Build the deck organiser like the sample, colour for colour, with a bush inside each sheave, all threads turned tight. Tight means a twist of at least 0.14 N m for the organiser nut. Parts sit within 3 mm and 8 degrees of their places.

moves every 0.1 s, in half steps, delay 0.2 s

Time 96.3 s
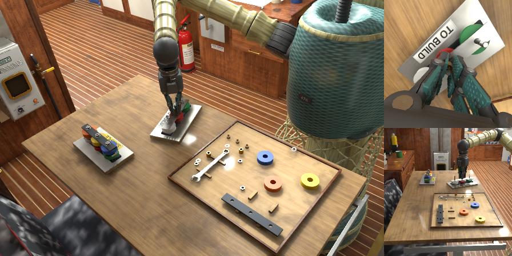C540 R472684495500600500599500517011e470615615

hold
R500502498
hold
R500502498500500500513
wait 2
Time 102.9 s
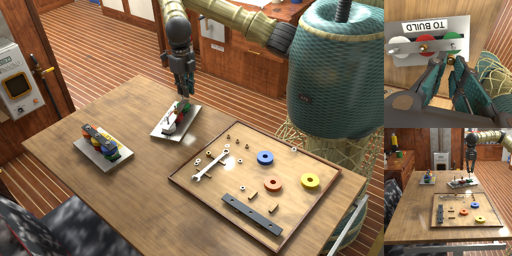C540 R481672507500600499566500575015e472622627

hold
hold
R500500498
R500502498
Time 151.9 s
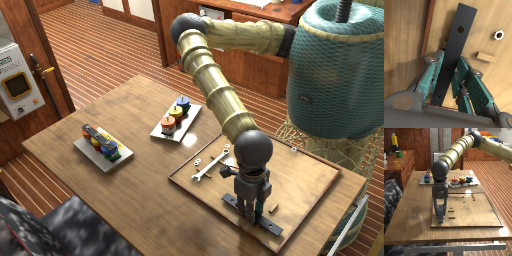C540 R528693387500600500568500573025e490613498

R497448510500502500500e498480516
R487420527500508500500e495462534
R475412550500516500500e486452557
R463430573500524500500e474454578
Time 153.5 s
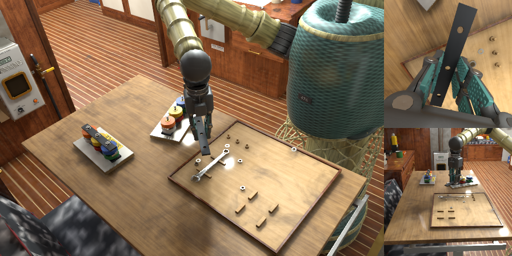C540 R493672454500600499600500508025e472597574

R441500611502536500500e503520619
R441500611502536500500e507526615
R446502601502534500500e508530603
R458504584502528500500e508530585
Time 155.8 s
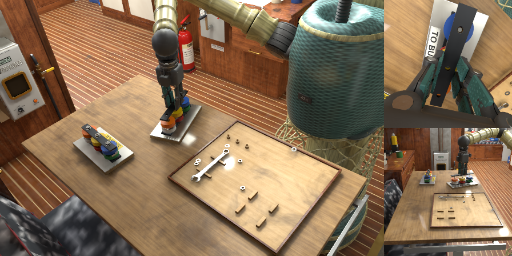C540 R472677495500600500593500463025e473609615

R500508500
R500508500
R500510500
R502510500
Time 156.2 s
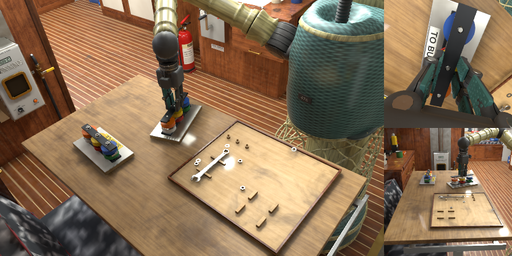C540 R472680496500600500593500463025e473609615

R502510498
R502508498
hold
hold
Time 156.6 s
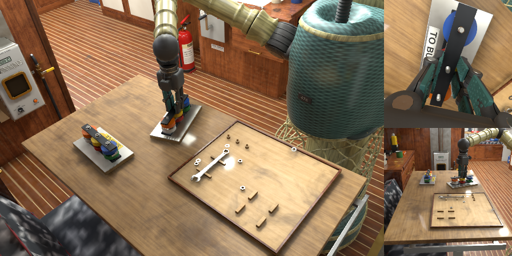C540 R472682495500600500593500462025e473610615

R500500500
hold
R500502500500500500510
R500502500500500500508
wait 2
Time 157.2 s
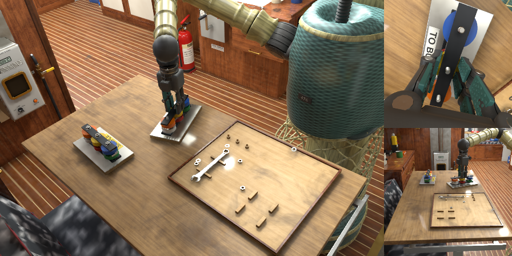C540 R472682496500600500593500462033e473610615

R502496498
R502482498
R502466498e504494502
R506452497502502500500e504486496
R513452491504506498500e508474483
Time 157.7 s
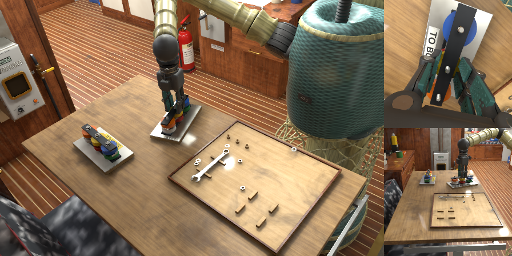C540 R472680495500600500593500462034e473609615

R531468475513518495500e506458454
R552488459519530490500e502452420
R574498441528542485500e501446388
R589500430530550479500e504450372
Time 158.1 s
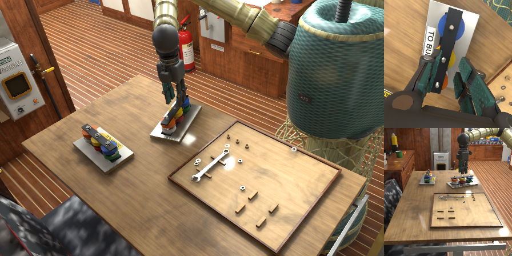C540 R477672492503600506589500454034e474601605

R598500423531556473500e506464374
R600502421527558468500e503480386
R598518421524558464500e495500401
R596536425520556464500e486522418
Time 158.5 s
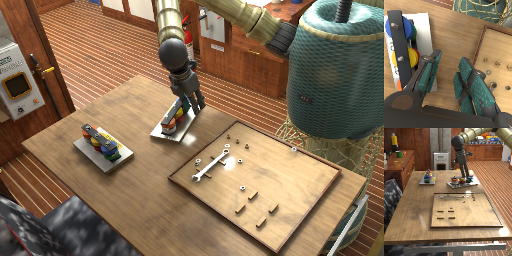C540 R496672477526594523565500424033e475592579

R583556434513548467500
R563566448509538473500
R539556468504526480500
R520538484501514490500
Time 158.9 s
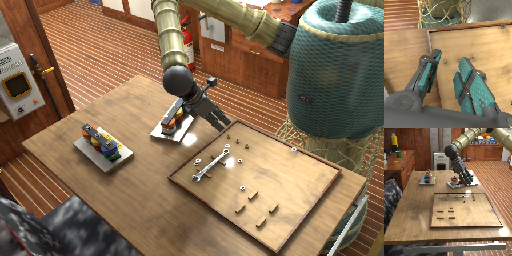C540 R515680462555581520532501405034e472598563

R509516495498506496500
hold
R500500500
hold
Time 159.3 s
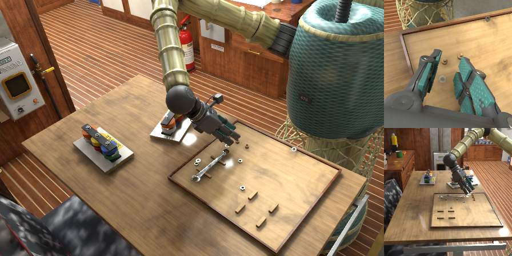C540 R519687458562577516524501403034e471601561

hold
hold
R500510500500502500489e494510503
R500520502500506500500
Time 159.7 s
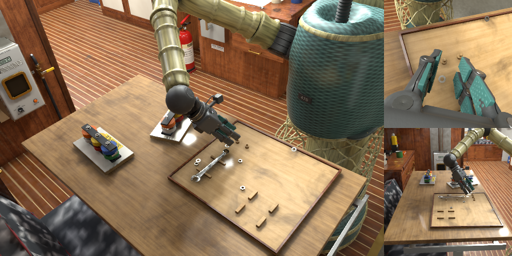C540 R519687458563577515524500403034e470601561

R500524502500506500500
R500522500500506500500
R500518500
R500514500
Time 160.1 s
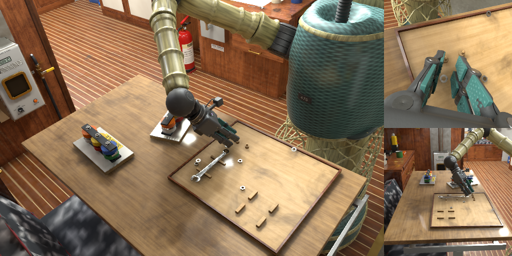C540 R519692458563576513519500402023e469603562

hold
hold
R500504500500500500489
hold
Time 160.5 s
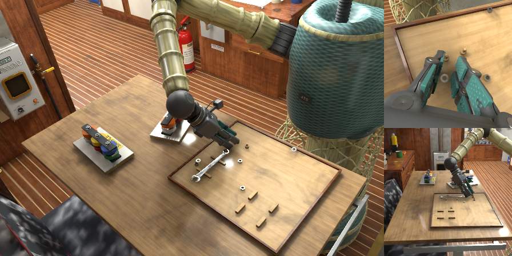C540 R519693458563576512519500402022e469603562

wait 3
R502504500500500500497
hold
hold
R502500500
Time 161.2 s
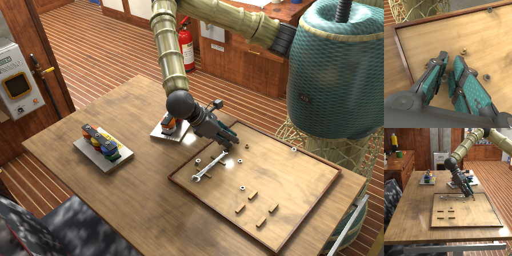C540 R519693459563576512519500402013e469603562

R502498500
R502494498
R500490498
R500486500
R500484500
R500482500e501496506
R500480500e501496506
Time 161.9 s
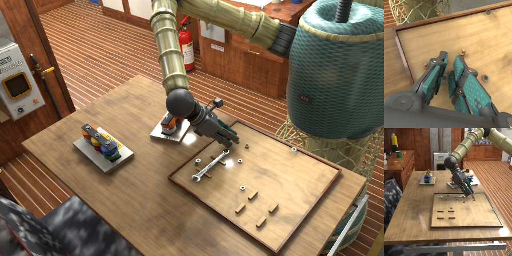C540 R519691458563576512519500402013e470602563

R500476500e503494506
R500474500e505492507
R493470505e505490515
R482462516500502500500e503488528
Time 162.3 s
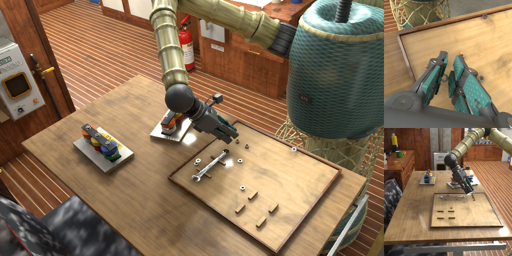C540 R519686459563576512519500402013e470601564

R463444533e503488551
R443432547500504500500e505490569
R426444559500504500500e502500581
R415468570502504500500e498512582
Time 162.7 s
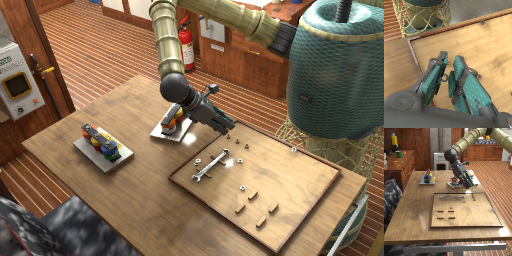C540 R513676464563577511518500402013e471598575

R409488574502506500500e494522582
R406496575502506500500e494526578
R409500574500504500500e497526572
R415502570500504500500e498528564
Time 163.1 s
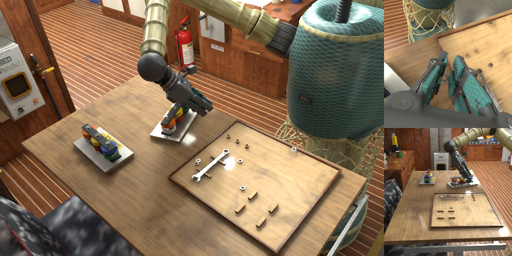C540 R494670478564577508513500401013e471602593

R428504559502504500500
R443508545
R467514527
R483518512502500502500
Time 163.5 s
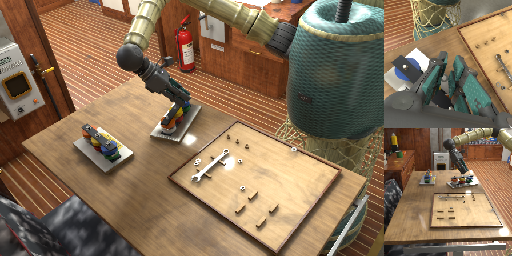C540 R477670493565576505509499400013e470607605

R493514505
hold
R502500498500500500500
hold
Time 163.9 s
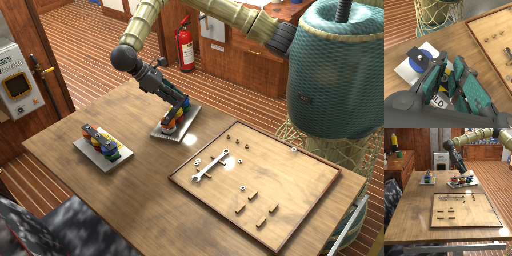C540 R473673496564576506509500400013e470608606

hold
hold
R502502498
R502506498
R502508498
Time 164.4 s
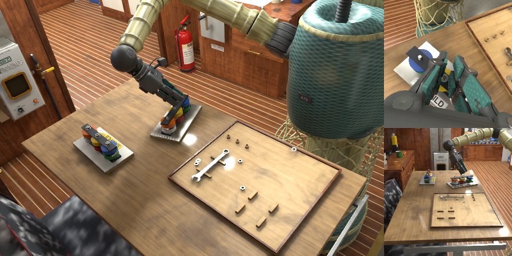C540 R474673495564576506509500400013e470608605

R500508498
R500510500
R502510500
R502512498
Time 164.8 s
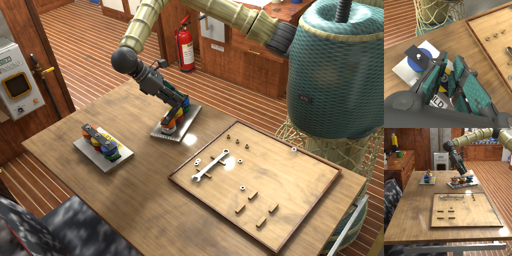C540 R474675495564576506509500400013e470609605

R500508498e496510502
R500508500
hold
hold
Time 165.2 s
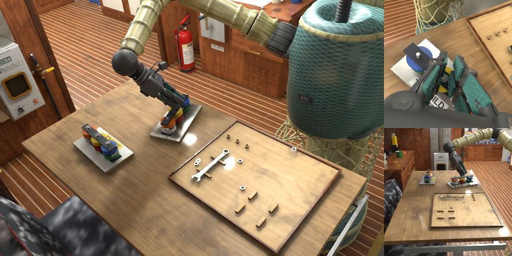C540 R474677495564576506509500400013e469610605

hold
R502500498500500500509
hold
hold
hold
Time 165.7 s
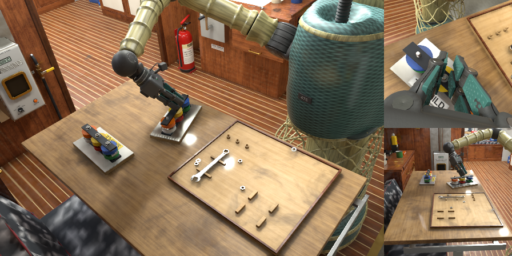C540 R474677495564576506509500400017e469610605

R502490500
R502474500
R502464496
R505466490500498500500
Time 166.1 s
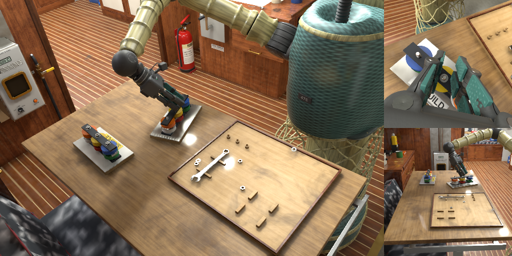C540 R474676495564576506509500400023e470609605

R511476473500492500500
R521490450500484500500e492486437
R531498425500476500500e489484405
R537500403500468500500e492482373
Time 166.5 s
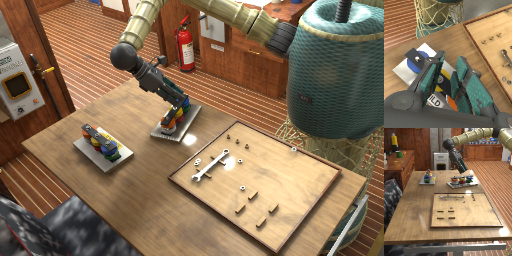C540 R475670491564576508513500401023e470606598

R545502390500464500500e498484353
R547506384500462500500e503492346
R545520386500462500500e509502348
R545542390500464500500e510518350
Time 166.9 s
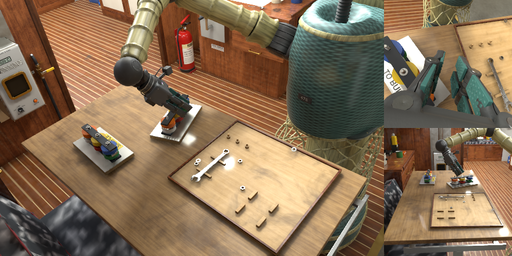C540 R483670470560576524537500407023e469602568

R539562405500468500500e511530370
R529574426498476502500e508536398
R517568453498486502500e503534432
R508548479498494500500
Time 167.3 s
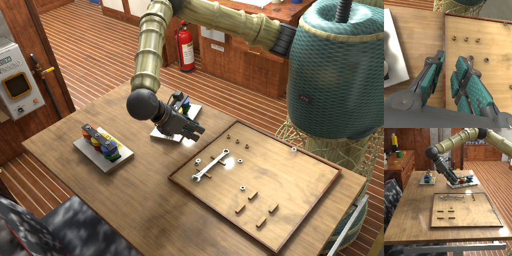C540 R492680448552576539560500420023e471608539

R503526494498498500500
hold
R500500500
hold
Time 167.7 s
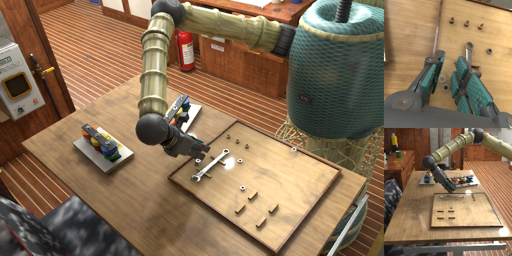C540 R494689443550576541564500423023e471611535

hold
R500500500
R500502500500500500484
R502508502
R504516504
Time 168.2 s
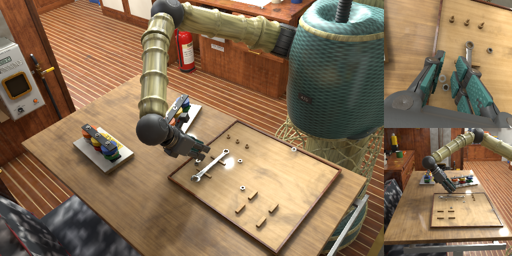C540 R494689443550576541564500423018e471611535

R504518504
R502514502
hold
hold
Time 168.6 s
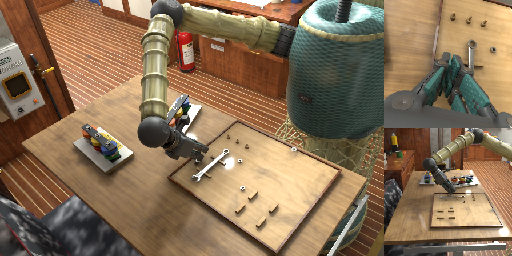C540 R494693444550576541564500423003e470612535

hold
R500502500
R500504500
hold
hold
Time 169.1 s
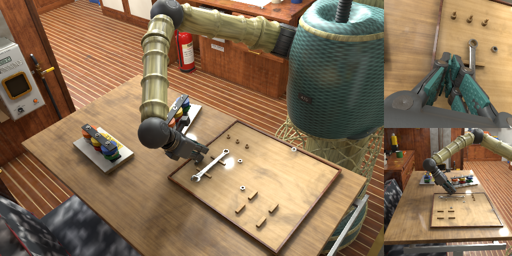C540 R494693444550576541564500423003e470612535

hold
R508502497
R517502494
R521502494
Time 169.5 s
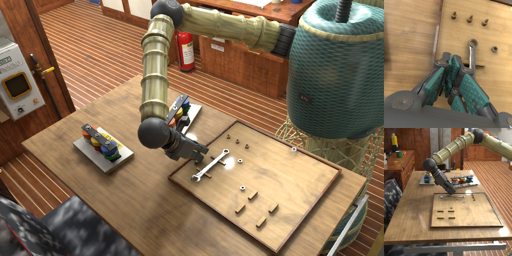C540 R495693444550577541564500423002e471612534

R519502494
R510498497e500502498
R504492498e498502502
R496484500500500500500e500498502
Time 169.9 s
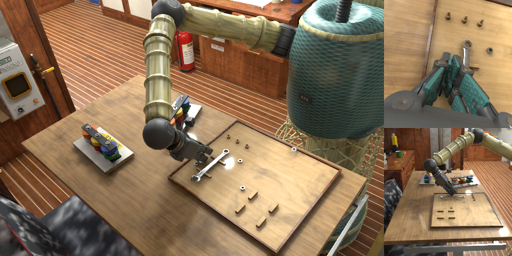C540 R498693442550577541564500423003e471612533

R490480499
R492486497
hold
hold
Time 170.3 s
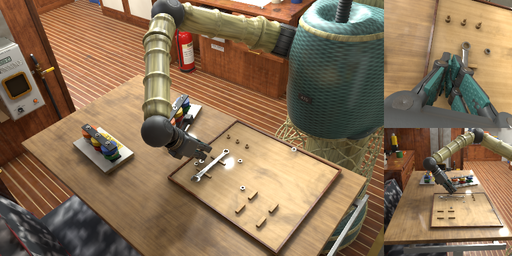C540 R496690442550577541564500423003e471611534

hold
R502502500500500500520
R500506500
hold
hold
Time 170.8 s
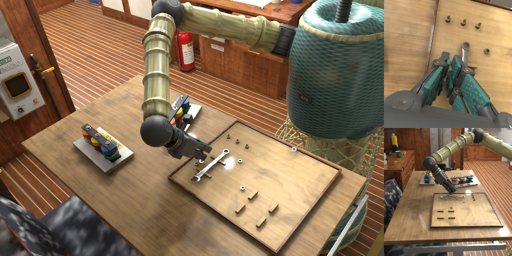C540 R496690442550577541564500423024e471611534

hold
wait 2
R502508500500520500500
R504514500500536500500
R500514502500528500500
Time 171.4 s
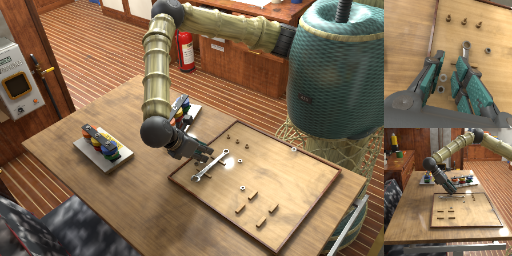C540 R497691442550577540563500422023e471611535

R500510500e493508513
R502506498
hold
hold
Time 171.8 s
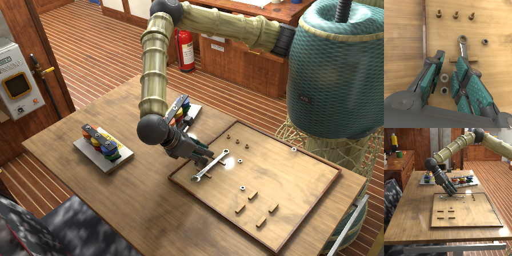C540 R497693442556576532549500413023e469612538

R502504500500500500488
hold
hold
R500504502
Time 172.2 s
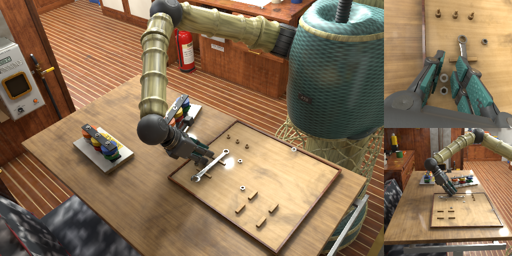C540 R497693442556577531549500413019e469612538

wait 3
R500502500
R500498500
R502494500
R502490500
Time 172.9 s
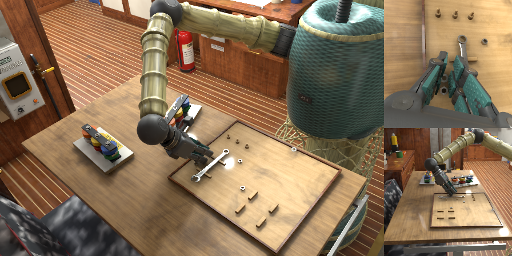C540 R497693442556576531549500413014e469612539

R502486500
R500484500
R500482500
R500480500
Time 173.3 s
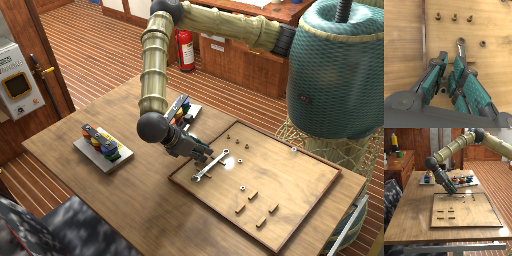C540 R497690442556577531549500413014e470611539

R502478500
R500474500
R493468509500502500500e498492516
R484460523500506500500e497486536
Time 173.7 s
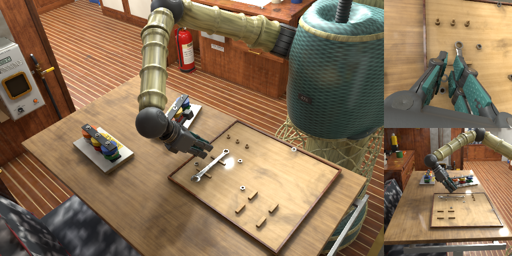C540 R497686442556576531549500413014e471608540

R468442543500514500500e496476564
R454428562500520500500e493474590
R440444581500526500500e489482609
R429472592500530500500e488496619
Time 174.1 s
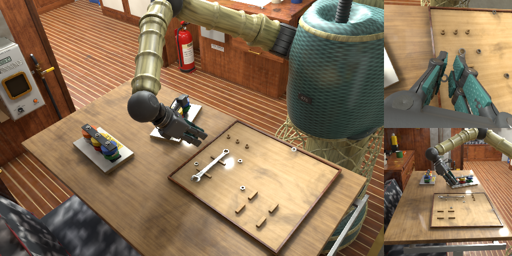C540 R490674451559577526540500409014e470604553

R426490595502530498500e488508619
R431496592502528498500e491514612
R440500577500524500500e497512594
R454506560500518502500e499512572
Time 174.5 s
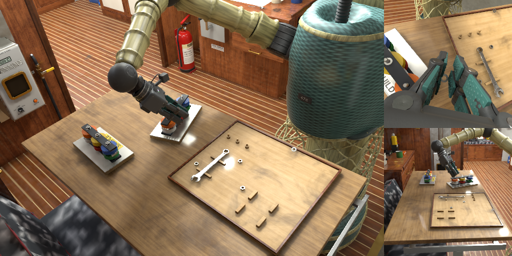C540 R475670471564576512519500402014e468604579

R472512538502512502500
R486516519502506500500
R495514506
hold
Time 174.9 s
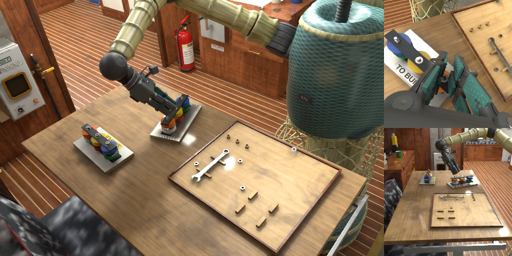C540 R468672480564577506509500400014e468607590

hold
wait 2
R502502498
R502504498
R502508498
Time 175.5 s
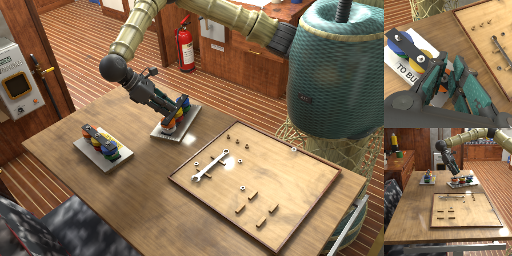C540 R468673481564577506509500400014e467607590

R502508500
R502508500
R500508500
R500510498
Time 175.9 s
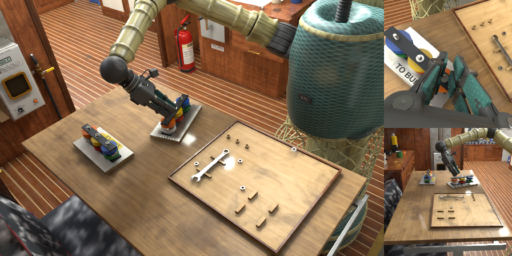C540 R468675481564576506509500400014e467608589

R500508498
R502508500
R502506500
hold
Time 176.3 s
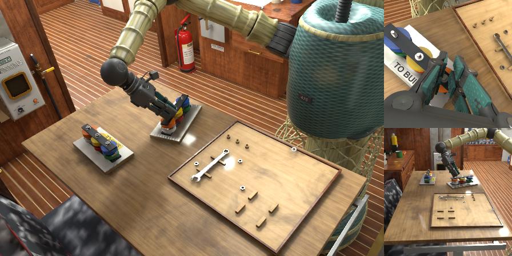C540 R468677480564576506509500400014e467608589

hold
R500500500500500500509
hold
hold
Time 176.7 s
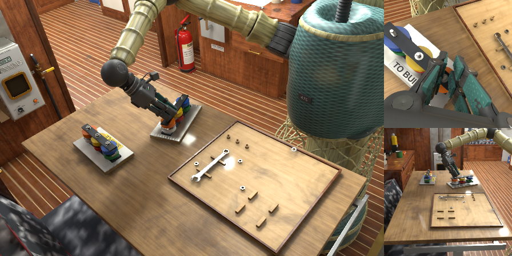C540 R468677480564576506509500400014e467608589

hold
R502498498
R502482498
R502466498e504492502
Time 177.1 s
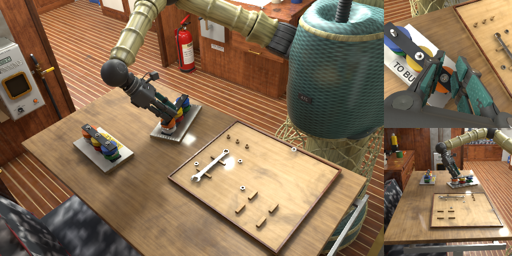C540 R468677481564576506509500400023e467608589

R508462497500492502500e504490496
R518472496500480502500
R535484489500464502500
R550494485500448504500
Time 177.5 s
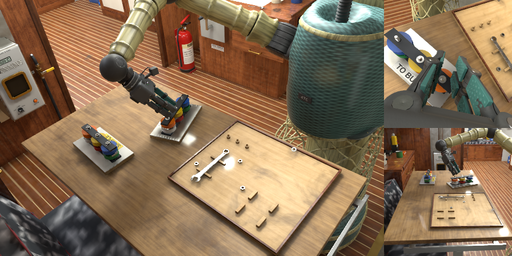C540 R469671480563577508513500401023e468606588

R564500480497432506500e505484426
R570500479497422508500e508484420
R573500477497420506500e512482421
R573498477495420506500e528460422
